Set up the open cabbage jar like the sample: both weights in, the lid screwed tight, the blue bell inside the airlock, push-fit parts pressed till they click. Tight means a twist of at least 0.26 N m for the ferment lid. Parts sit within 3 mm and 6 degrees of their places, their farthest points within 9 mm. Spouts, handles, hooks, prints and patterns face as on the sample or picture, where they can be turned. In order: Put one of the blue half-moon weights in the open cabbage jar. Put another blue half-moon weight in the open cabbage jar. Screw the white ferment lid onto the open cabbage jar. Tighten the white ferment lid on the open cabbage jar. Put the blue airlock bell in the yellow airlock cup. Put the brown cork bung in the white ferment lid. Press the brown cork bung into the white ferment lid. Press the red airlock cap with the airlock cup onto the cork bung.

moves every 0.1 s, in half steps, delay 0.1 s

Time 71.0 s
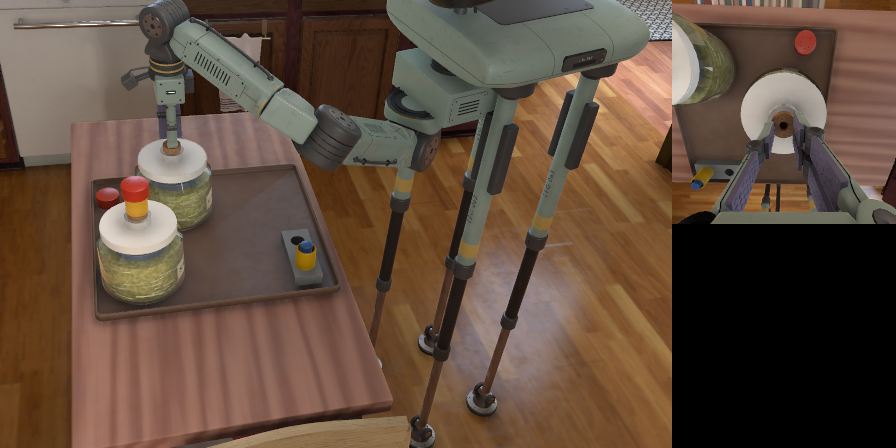C539 R436717574500600500473500596015e513694546

hold
hold
R500506500
R500514500
R500520500e505504495
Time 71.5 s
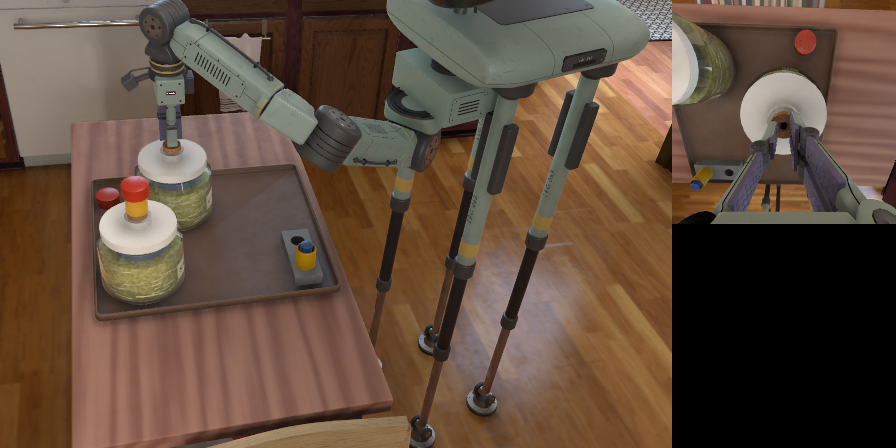C539 R436718574500600500473500596015e513694545

R500522500
R500530500
R498540498
R498544498
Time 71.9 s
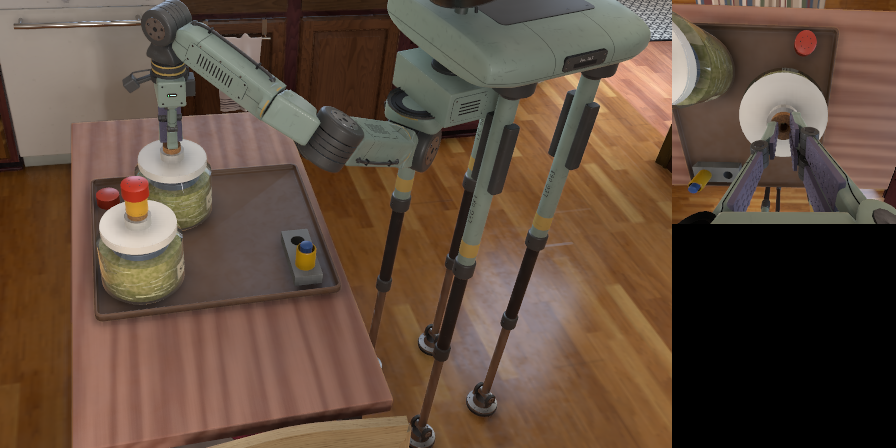C539 R436719574498600500473500596015e514694545

hold
hold
R500522500
R500502500
R496484501500500498500e496486511
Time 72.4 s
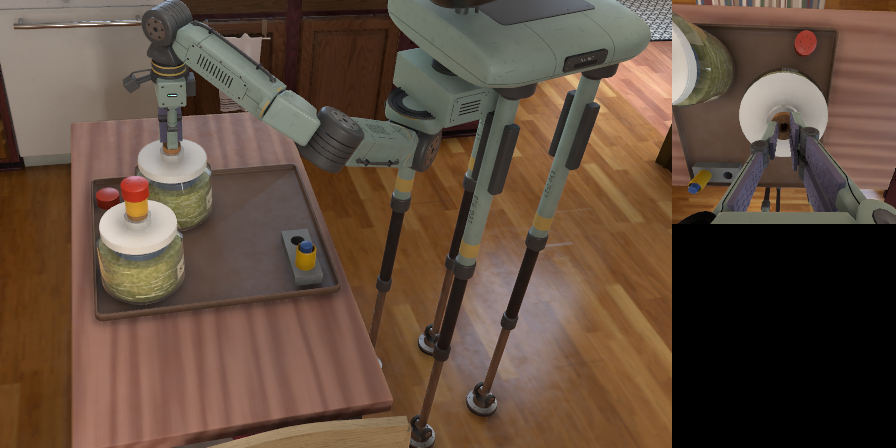C539 R436719574499600500473500596015e514695545

R485470501500500502540
R452474504499502504540
R418496503499502506540
R403522504499504506540e438510552
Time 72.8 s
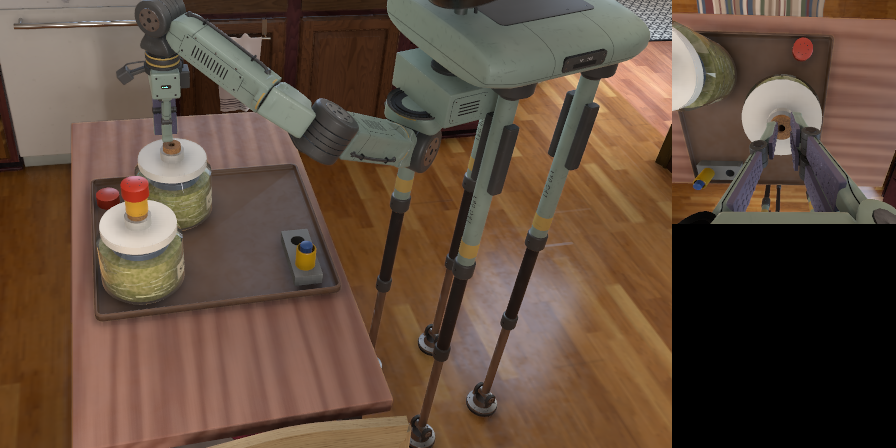C539 R429714575498600500474500596023e506693552

R405540505498504508537e443516547
R413554504496504509500
R420568504496504509500
R432582504498504510500
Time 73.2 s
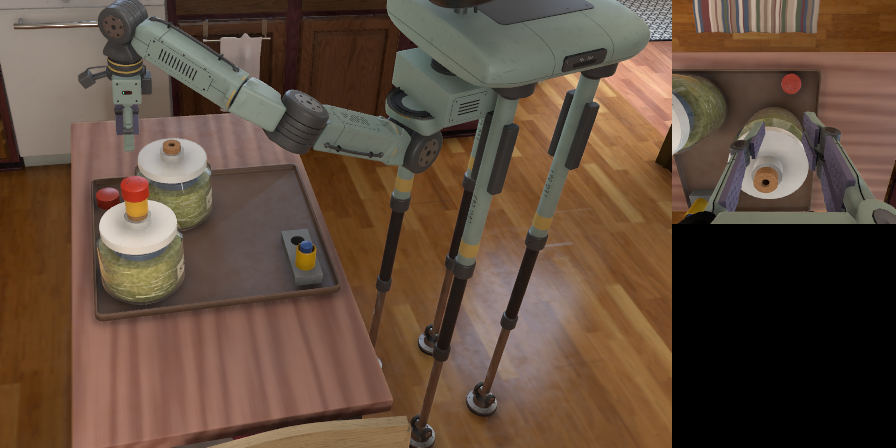C539 R410723575494600498476500597057e495698561

R446588503498504508500
R461590502498502508500e493542486
R475582501498502508500e503534476
R490564500499502506500e507528475
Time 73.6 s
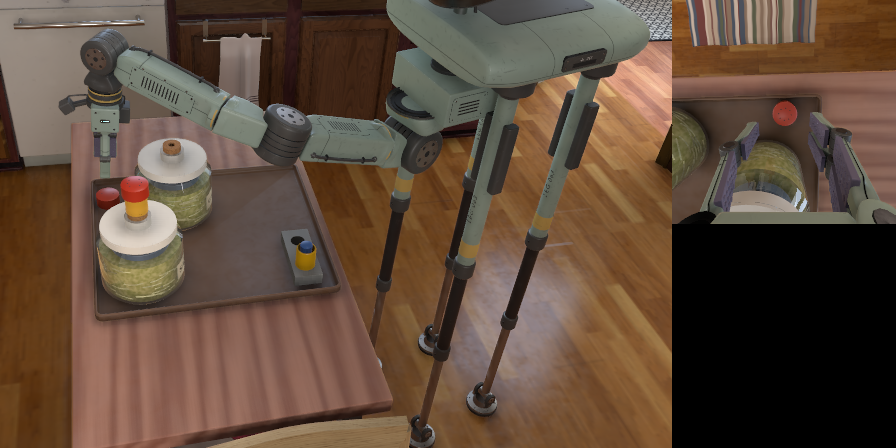C539 R400742576489599497478500598063e492707560

R496542499499502504500
R498518500
hold
hold
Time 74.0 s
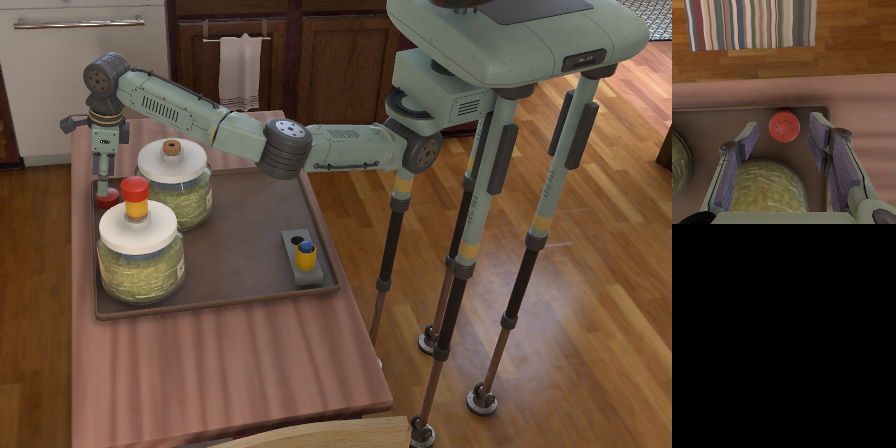C539 R399749576487599497480500598063e493710557

R500500500
R500502500500500500497
R500512500
R500522500
R500532500
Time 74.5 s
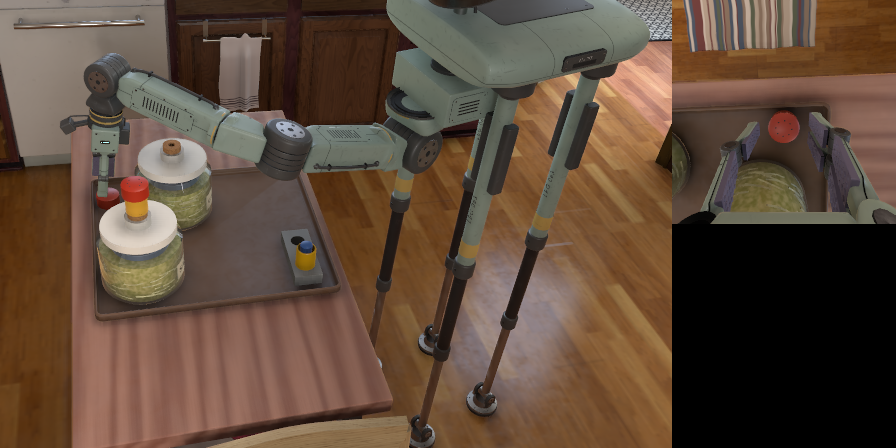C539 R399751576487599497480500598060e493711557

R500536500
R500532500
R500522498
R500512498
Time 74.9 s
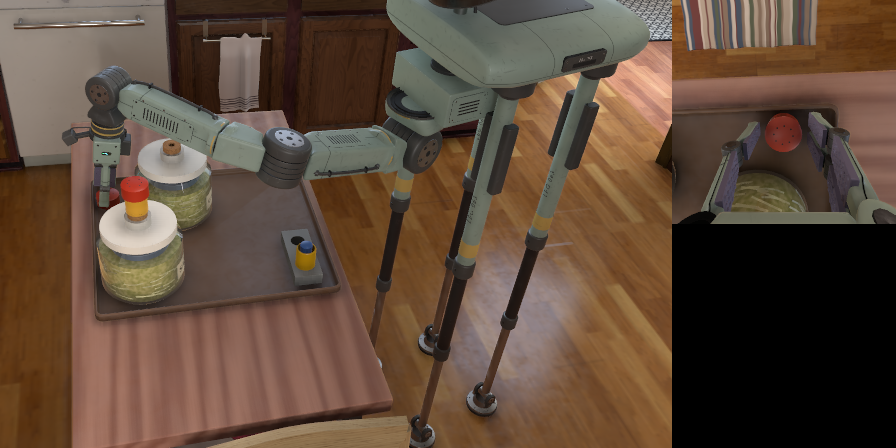C539 R399757576487599497480500598060e493715555

hold
hold
R502500502502500500460
R502500502502500500460
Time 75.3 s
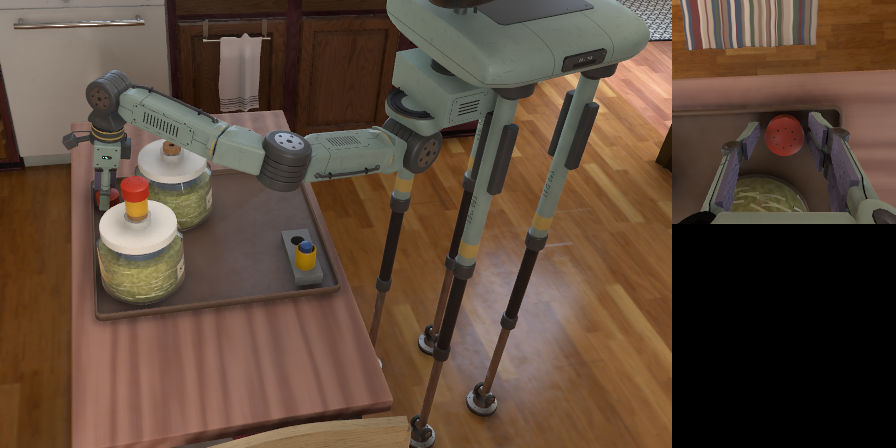C539 R399758576486599497480500598060e493715555

R500500500500500500460
R498500500500500500460
R500500500500500500460
R500500500500500500490
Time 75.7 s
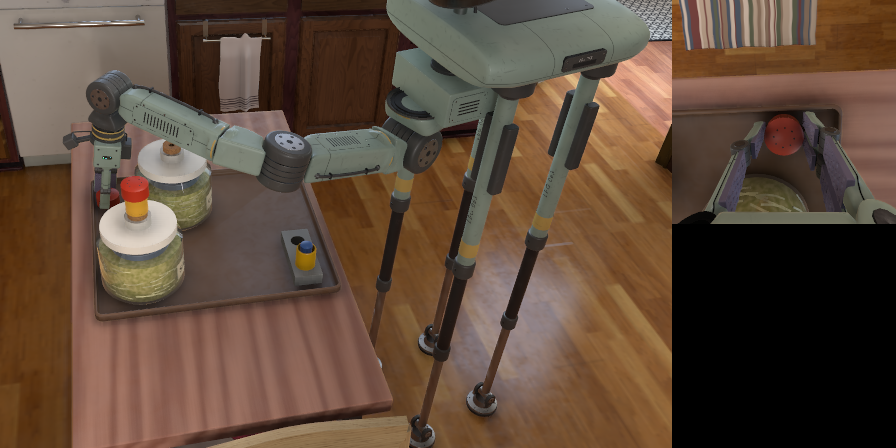C539 R399758576486599498479500598047e493715555

R500500500500500500490
R500500500500500500490
hold
hold
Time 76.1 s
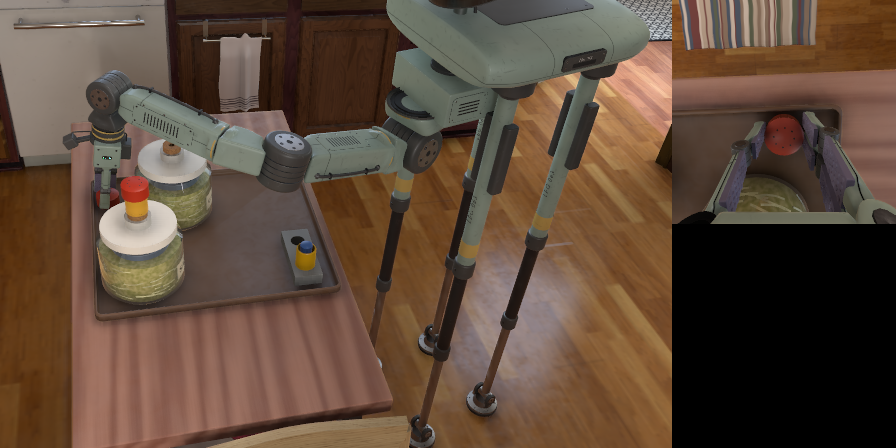C539 R399758576486599497480500598046e493715555

hold
hold
R500478500
R502452500e500470512
R504420499500498500500e502454519
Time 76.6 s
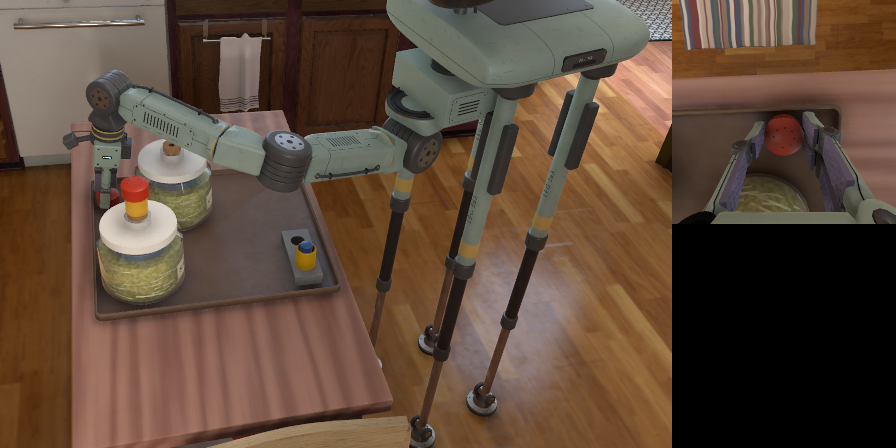C539 R399757576486599497479500598046e493714555

R509398494e503448523
R518390492500496500500e506448520
R529390490e513446515
R543396482498498500500e524448501
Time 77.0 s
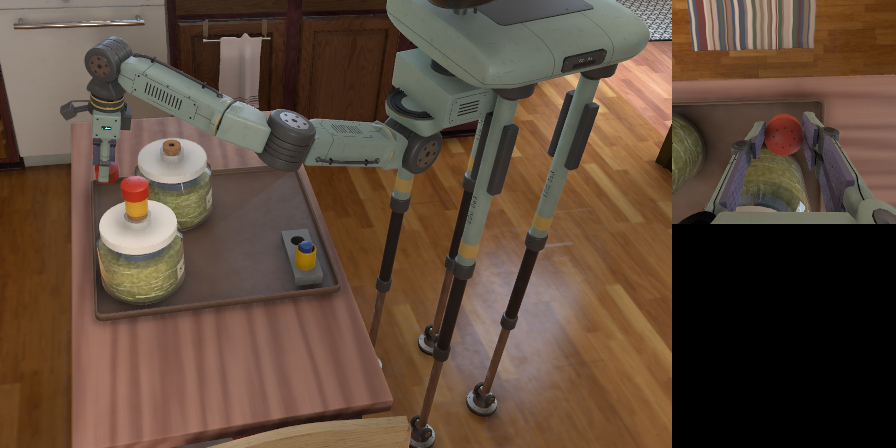C539 R402734575486599497477499597046e495701559

R554408477498498500500e535454489
R570422470500496500500e551460470
R583438464e562468456
R595456458500496498500e575478444
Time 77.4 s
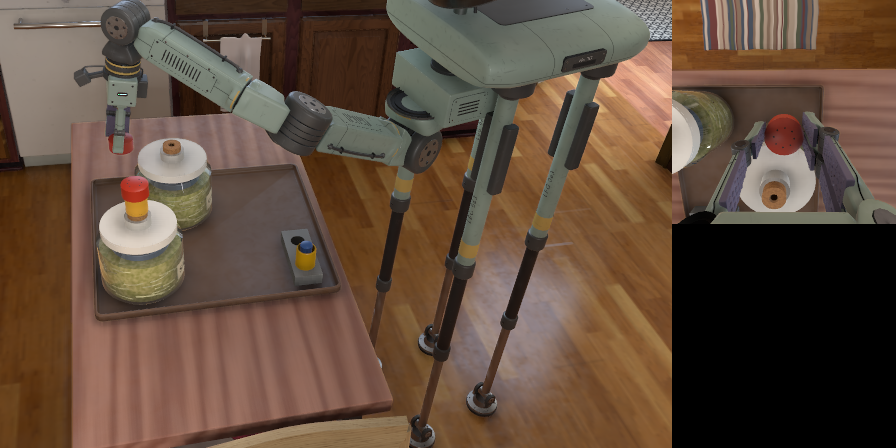C539 R415715569486599496475500597046e506692553

R599474457e583488438
R601492456500496498500e589498437
R606504455e595506438
R603512456502498498500e596514442
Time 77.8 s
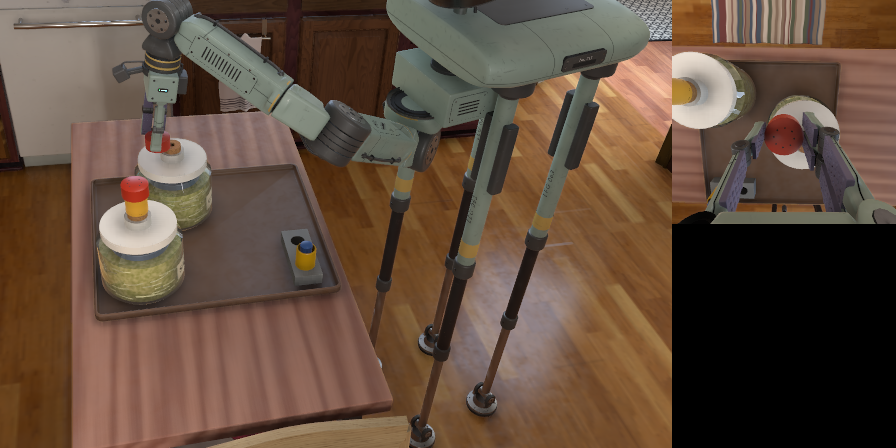C539 R436710560485599495473501596046e525691540

R603520456503498496500e597520447
R603526456503496496500e595526455
R603532456500496498500e600532460
R601536456500496498500e602538464
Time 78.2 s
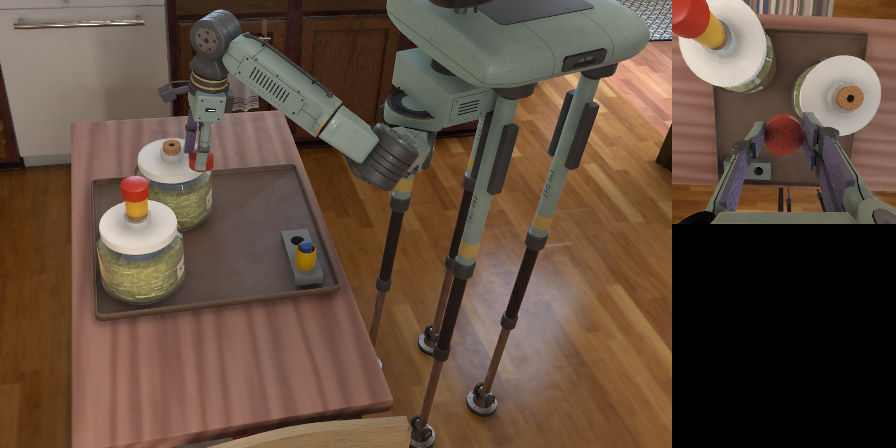C539 R458714551486599496471500596046e547696530

R599538457e598538471
R597540457502498498500e610526484
R599544457500496498500e619518496
R599546457e614528501
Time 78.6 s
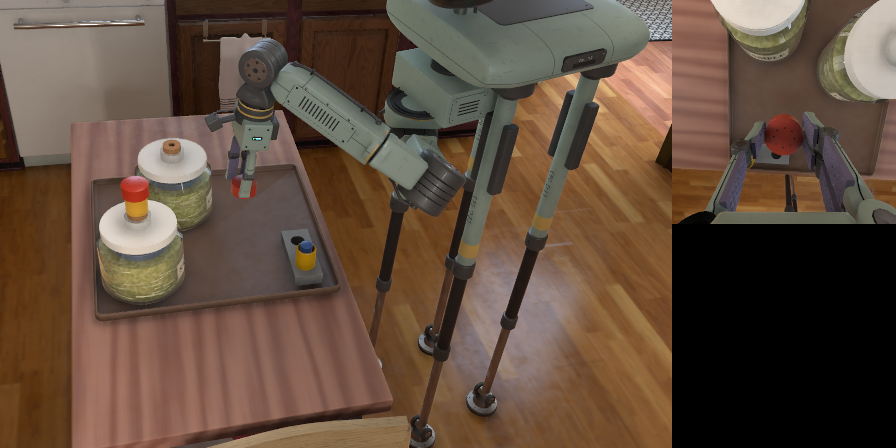C539 R479722542486599496469500595046e570702526

R596548461500498500500e612526511
R590548462502496498500e610522519
R581544466e592526519
R558538475e561530513
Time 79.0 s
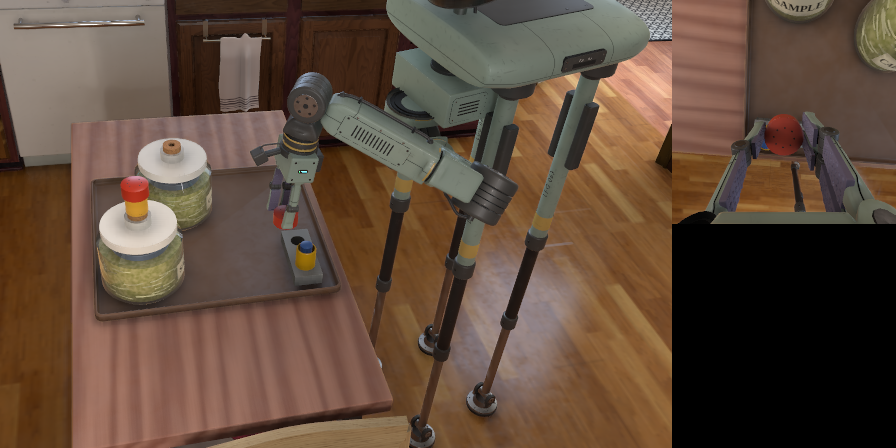C539 R497731534486599495467500594046e588706528

R534528485
R513514495
hold
hold
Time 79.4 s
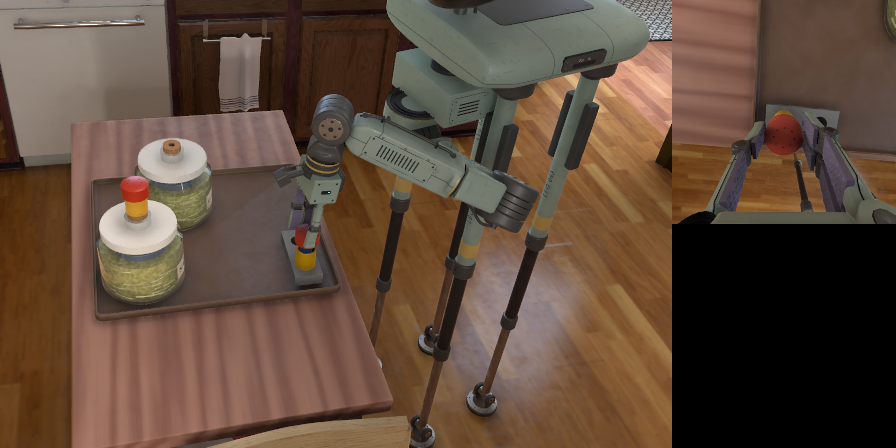C539 R506737531487599496467500594046e597712530

hold
R500512498
R500526498500498502500
R500528500
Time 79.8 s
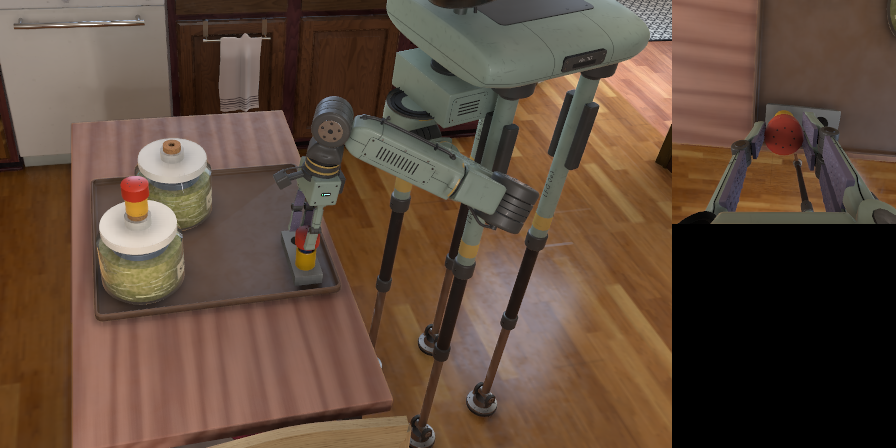C539 R506740531487599495466500594046e598713530

R500524502500500500500
R500522500e504504501
R498520500
R498522500
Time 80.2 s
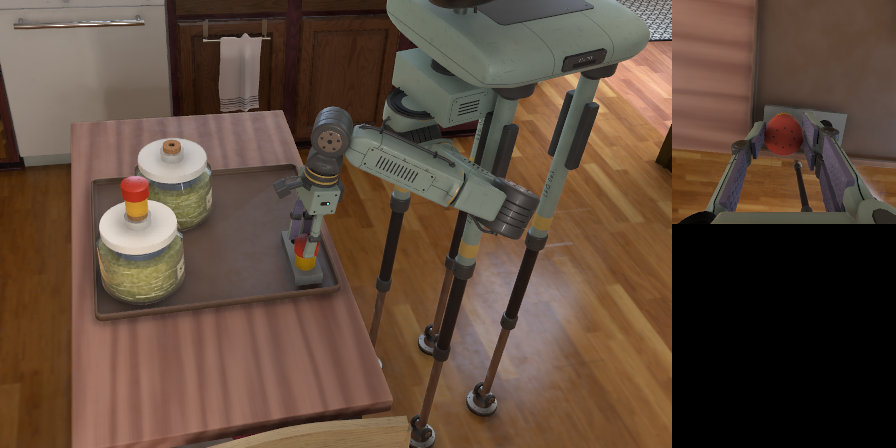C539 R506744531487599495466500594046e598715530

R498528500
hold
hold
R500514500
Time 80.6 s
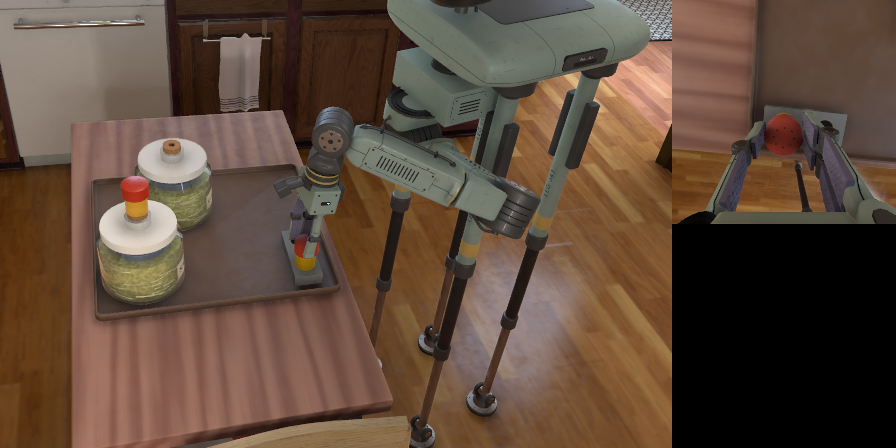C539 R506744531486599495466500594046e598715529

R500500500
R500488500
R500474500
R498462502e493472505
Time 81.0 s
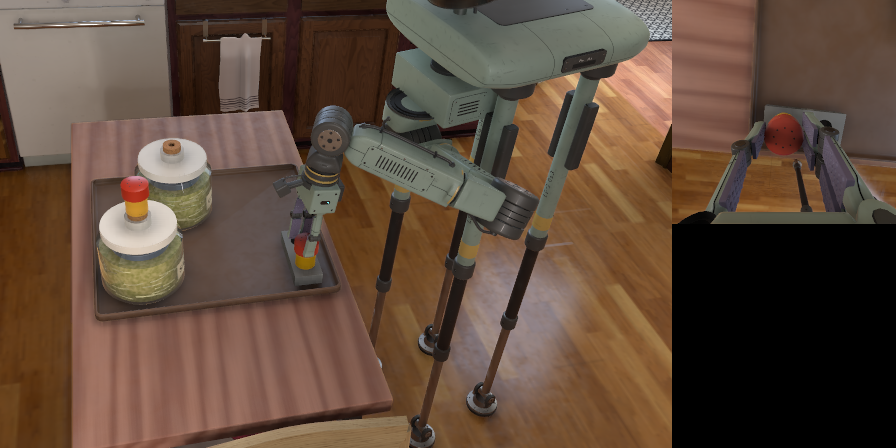C539 R506742531487599496466500594046e598715529

R491454506
R470444518
R446434532e440446496
R432438541e427438499
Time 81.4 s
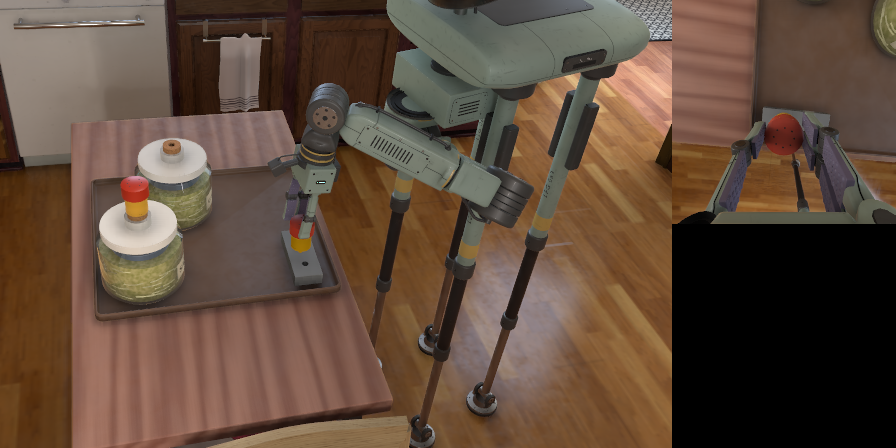C539 R500729534487599496466500594046e590705529

R425442548e420440502
R423448547e417446505
R418448548e414448511
R418452548e415454515
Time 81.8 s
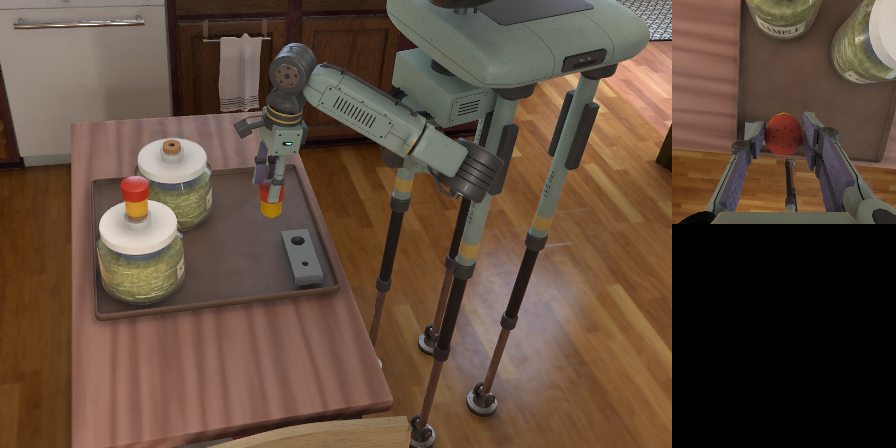C539 R483717544487599496466500594046e572693531

R418454550500502502500e406470511
R418456550e398484509
R416458550e400480520
R418460550
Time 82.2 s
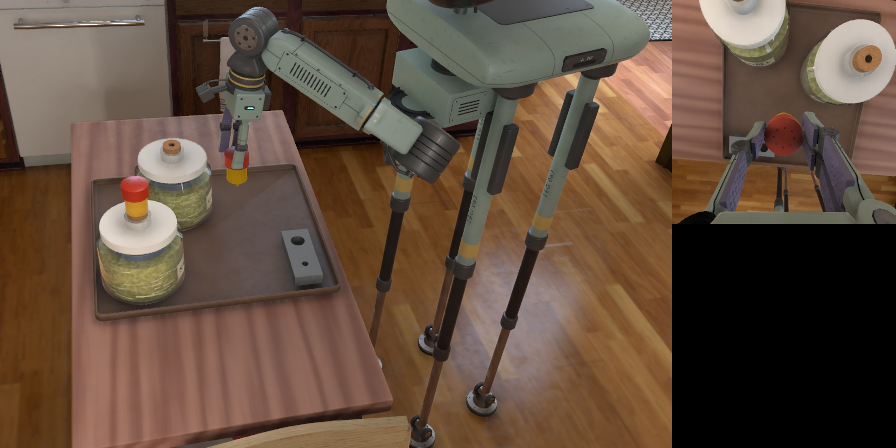C539 R465708555487599496467500594046e551687534

R416460552e397488534
R414464551
R416472550
R418476550
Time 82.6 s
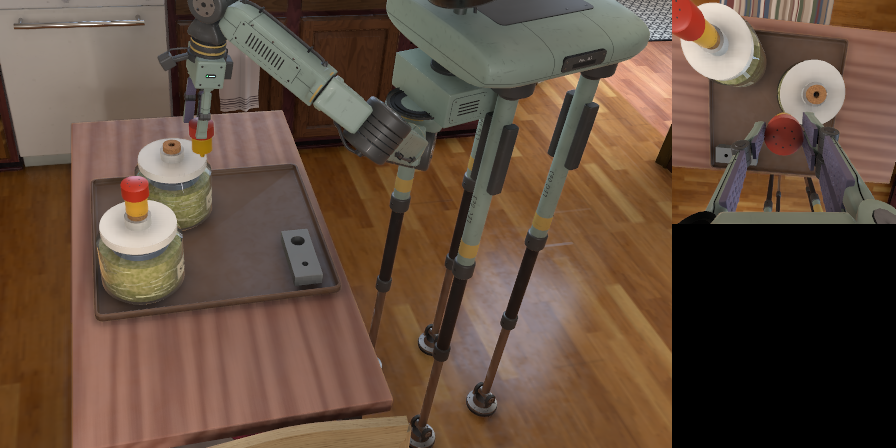C539 R447700566487599496467500594046e529684543

R425488546
R449506530
R472516515500502502500
R489512504
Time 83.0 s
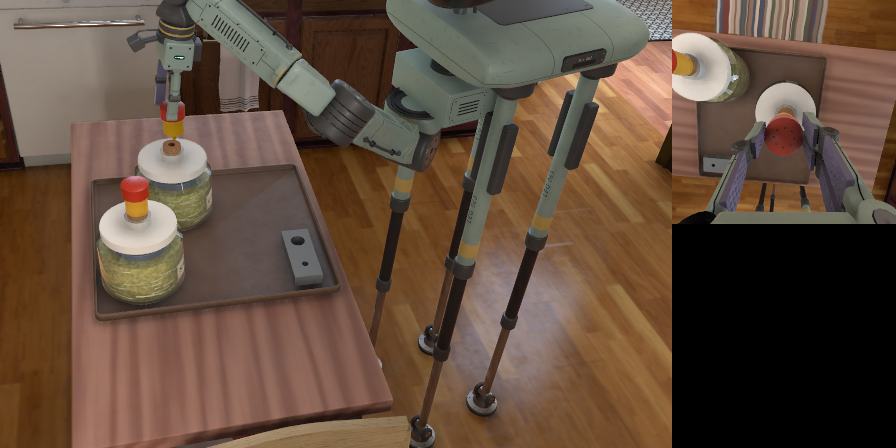C539 R435700574487599495467500594046e518684550

hold
R500502500
hold
hold
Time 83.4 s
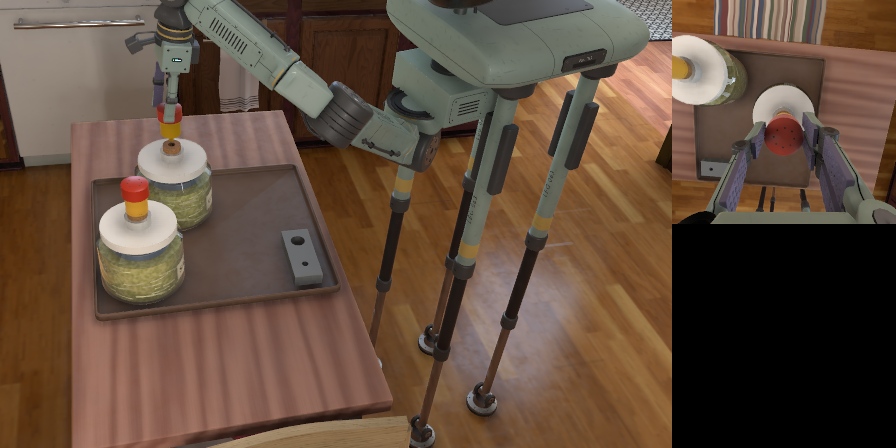C539 R435701574486599496467500595046e518684550

hold
R500508500
R500518500e506502493
R500522498
R500520500
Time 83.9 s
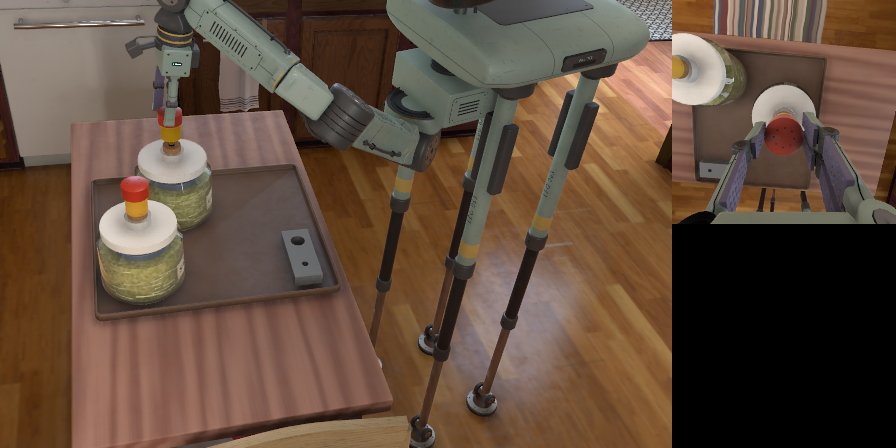C539 R435704573487599495467500595046e519685548

R500520500
R500522500
R500520500
R500520500
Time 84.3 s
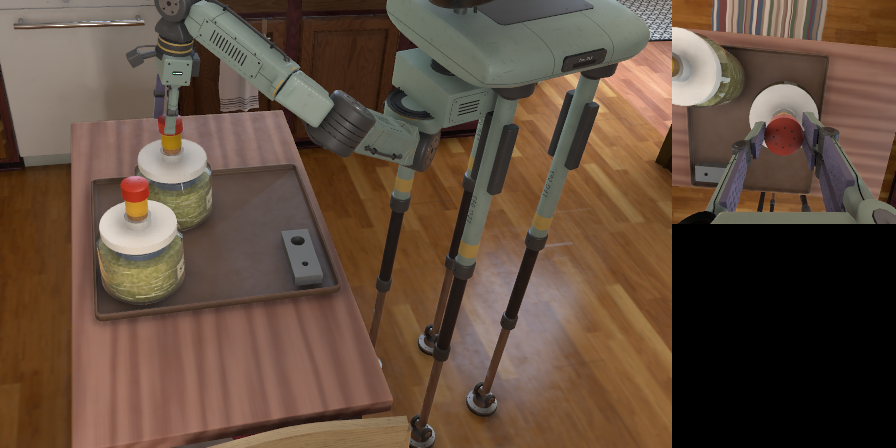C539 R435707574486599496467500595046e519687546

R498524498
R498532498
hold
hold
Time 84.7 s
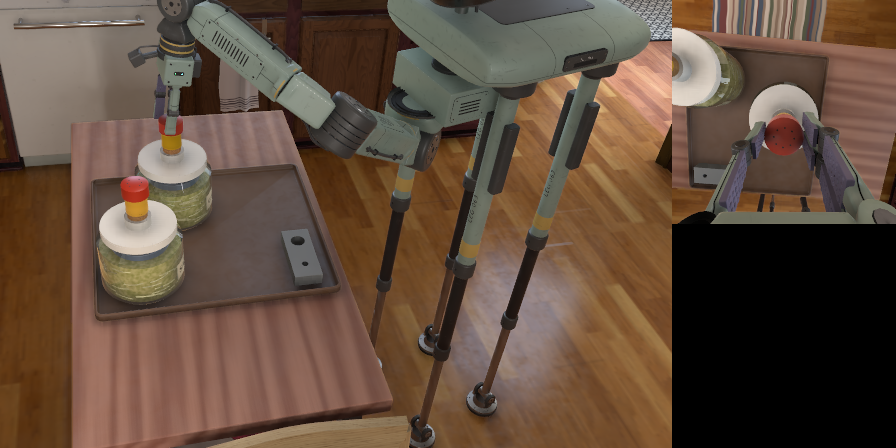C539 R435707574485599495467499595046e519687546

R498536498
R498538498
hold
hold
hold
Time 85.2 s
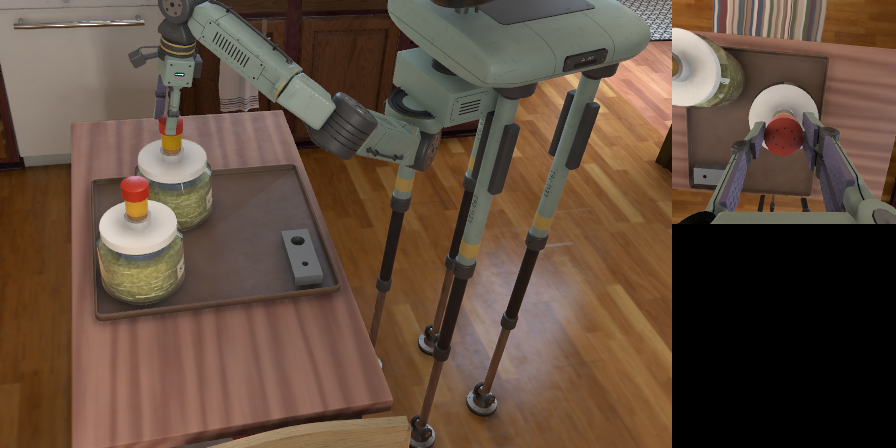C539 R435708574485599495468500595046e519688546

R500518498e502498500
R500504498501500496516
R502500500
R502498500
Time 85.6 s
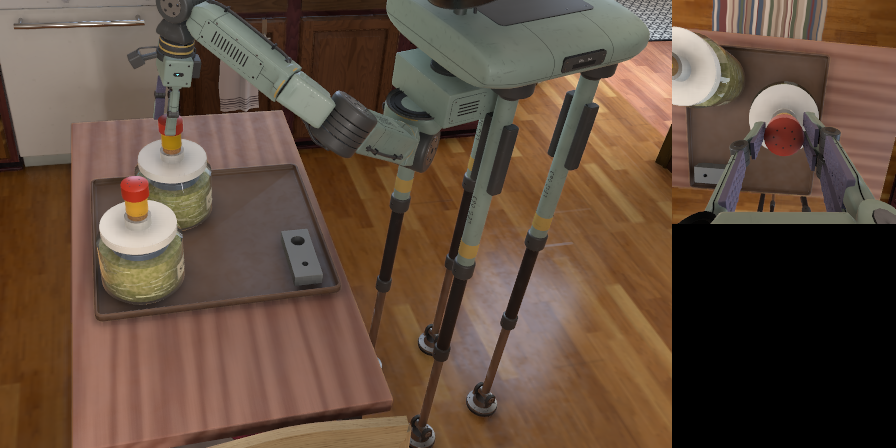C539 R435708574486599495467500595053e519687546

hold
hold
hold
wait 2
R500484500
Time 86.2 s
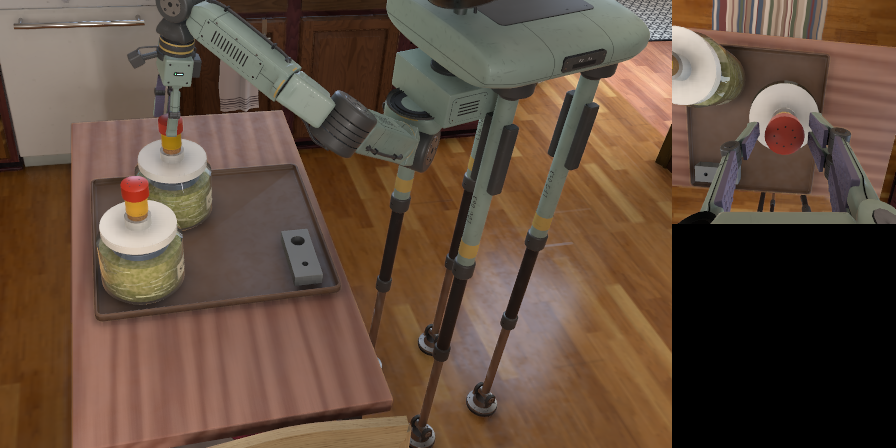C539 R436707574486599496467500595062e519687547

R506466501
R532456511496500509500
R559456519492500517508e550494474
R577460520492500521500e563500464
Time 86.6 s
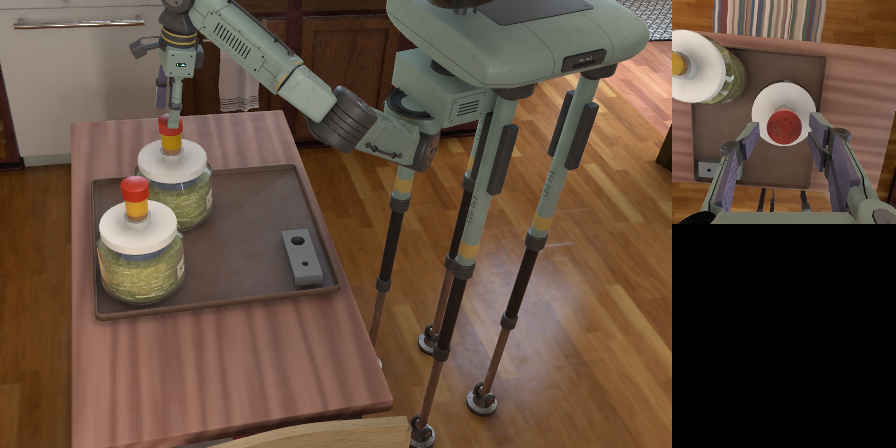C539 R440701575482598494468500595062e524684545

R577466520494498521500e569500465
R560478517494498517500e556496477
R537486510498500510500e533498489
R517494506
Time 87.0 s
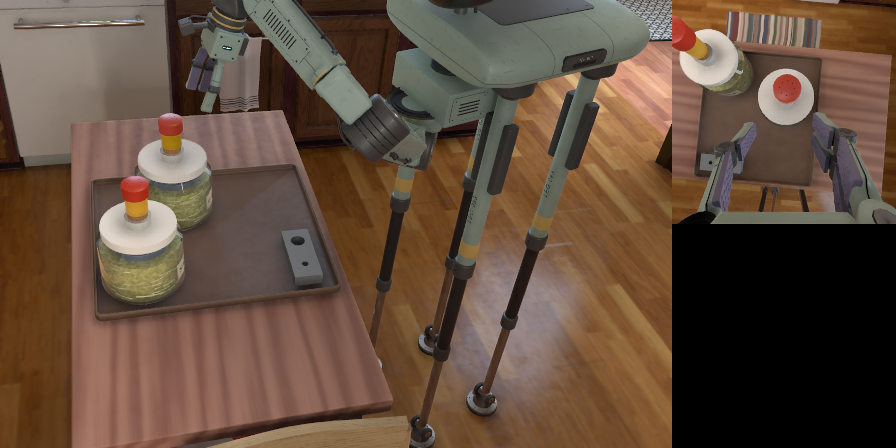C539 R454694579468594489467500594070e536684540

R506500501500500500500
hold
hold
hold
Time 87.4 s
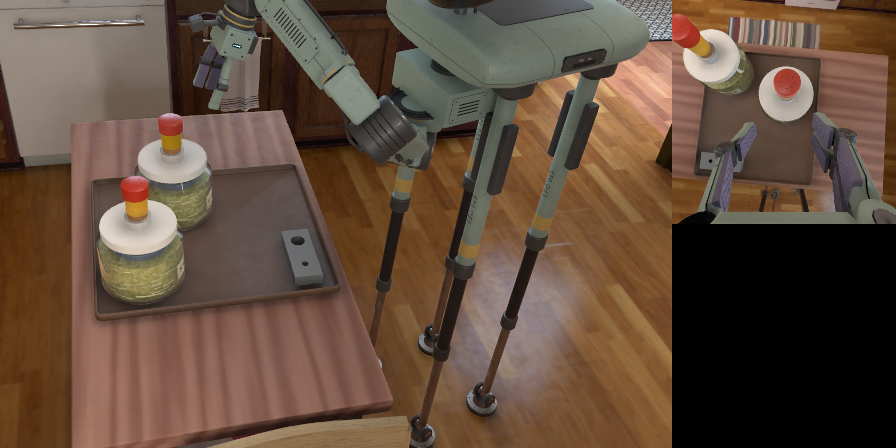C539 R456694579467594489467500594070e537684540

hold
hold
hold
hold
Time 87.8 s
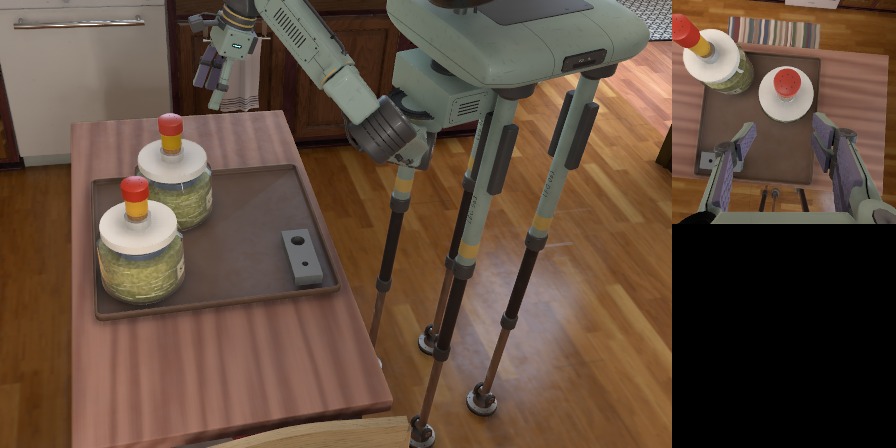C539 R456694579468594489467500594070e536684540

hold
hold
hold
hold
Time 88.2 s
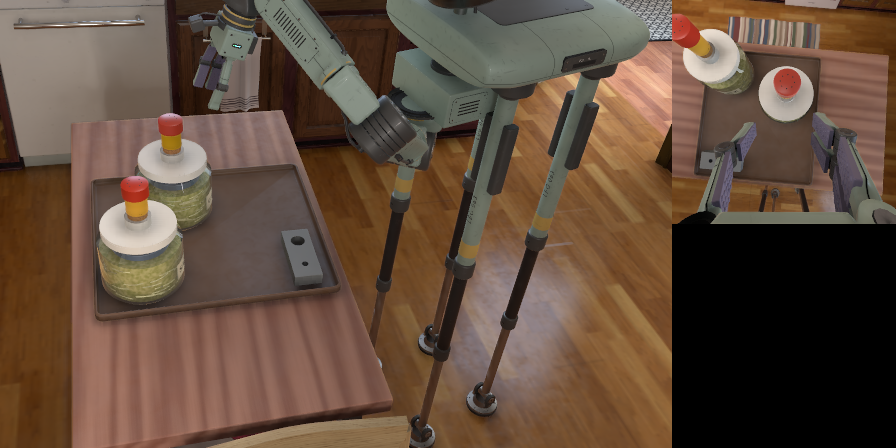C539 R456694579468594489467500594070e536684540

done
